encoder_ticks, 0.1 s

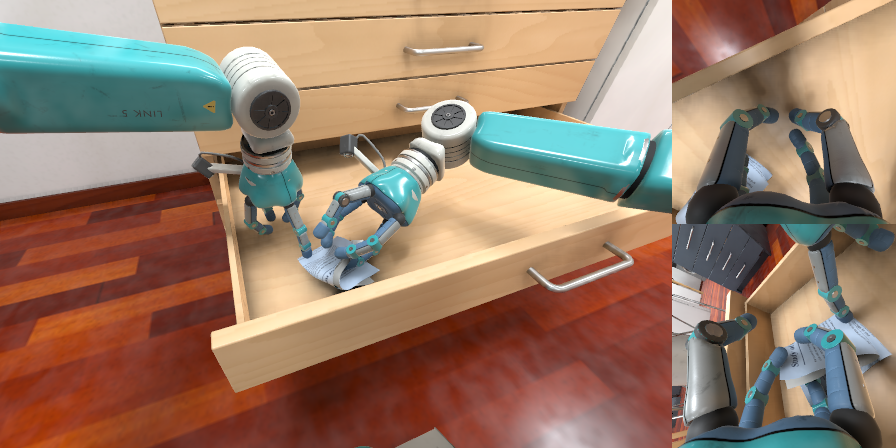R joints 38 41 -26 96 100 -74 103, 414 -127 341, -27 84 -48, 3 -49 -87, 62, tips 0 -45 123, 24 0 123, 0 30 123, -4 0 121. L joints 91 9 -78 66 -129 76 104, 538 -67 308, 23 -1 -97, 90 39 20, 77, tips 0 17 123, 17 0 123, 0 -74 123, -17 0 123. Torso joints 17. Camera 163 -29 606, 72 -27 -64, -34 -94 0
2477,2513,1748,3139,3190,1206,3216,62,0,-45,123,24,0,123,0,30,123,-4,0,121,3083,2151,1165,2803,580,2908,3236,77,0,17,123,17,0,123,0,-74,123,-17,0,123,17

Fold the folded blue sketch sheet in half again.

2476,2512,1749,3132,3191,1207,3209,62,0,-45,123,23,0,123,0,30,123,-4,0,122,3083,2149,1162,2802,576,2908,3240,75,0,16,123,17,0,123,0,-72,123,-17,0,123,16
